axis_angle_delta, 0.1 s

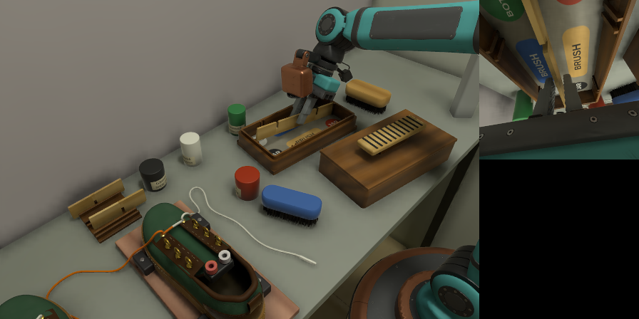R 556 24 60, 11 48 -87, -98 22 0, 15. Camera 128 693 629, 51 -54 -67, -75 -66 -4

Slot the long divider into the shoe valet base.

position: 0.0 0.0 0.1; rotation: 0.97 -0.18 -0.13 0.6
